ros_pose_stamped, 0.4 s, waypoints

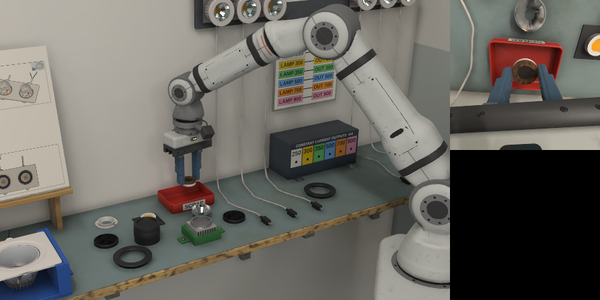R 637 -109 77, 0 0 -100, 58 82 0, 35. Camera 183 1211 724, 24 -89 -38, -96 -27 0
pose: {position: {x: 0.6365, y: -0.1095, z: 0.0770}, orientation: {x: 0.304, y: 0.953, z: 0.001, w: 0.002}}
gripper: {position: 0.0348}

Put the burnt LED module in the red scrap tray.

pose: {position: {x: 0.6361, y: -0.1087, z: 0.0734}, orientation: {x: 0.304, y: 0.953, z: 0.000, w: 0.002}}
gripper: {position: 0.0003}
